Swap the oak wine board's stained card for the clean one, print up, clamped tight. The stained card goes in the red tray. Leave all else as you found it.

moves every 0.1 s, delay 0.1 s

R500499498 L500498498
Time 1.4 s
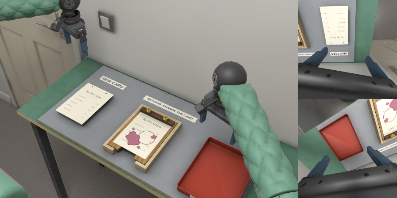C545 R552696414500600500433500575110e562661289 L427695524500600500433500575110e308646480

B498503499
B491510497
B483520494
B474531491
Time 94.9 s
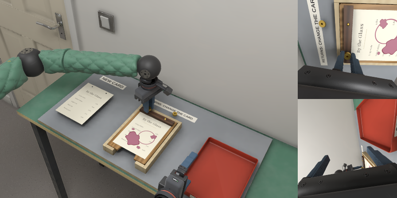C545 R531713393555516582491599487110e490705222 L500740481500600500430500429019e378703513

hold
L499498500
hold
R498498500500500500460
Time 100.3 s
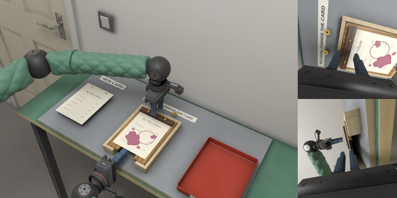C545 R478743430556505583497600496013e504743273 L508737475500600500444500417038e387701508

R499499500
hold
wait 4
R499499502 L498500500
R500499503 L498502500
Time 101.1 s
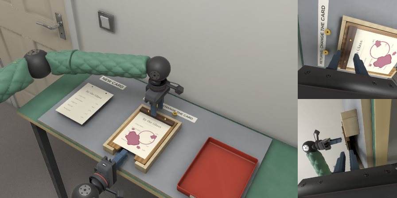C545 R478744431556505583497600496013e504743273 L508737475500600500444500417038e387701508

R503499507 L498507500
R505498510e503497508 L498512500500499500500
R507499513 L498515500
R507499512 L498514500
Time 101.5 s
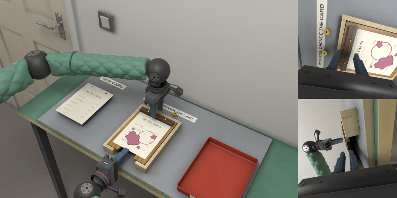C545 R480744433556505583497600496013e504743275 L508740475500600500444500417038e386703508

R504500509500499500500 L499509500
R501498505 L499504499
L498500499
hold
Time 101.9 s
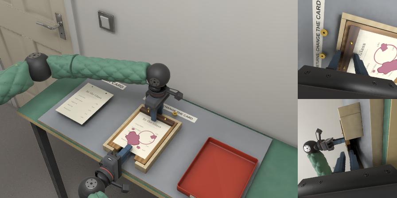C545 R482745437555505583497600496013e505743277 L508745475500600500445500417038e386705508

hold
R499499500500500500487 L499499501500500500463
hold
hold
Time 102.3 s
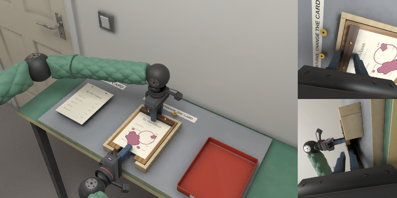C545 R482745437555505583497600496013e505743277 L508745475500600500445500417038e386705508

hold
L498498500
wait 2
L499497500
L499495500
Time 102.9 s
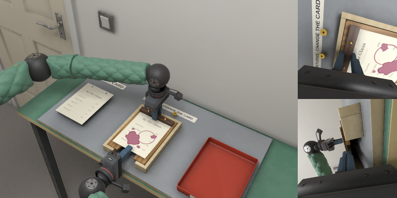C545 R482745437555505583497600496000e505743277 L508745475500600500445500417021e386705508

L499491500
L498486500
R498497501 L498483500
R498495501 L499483500
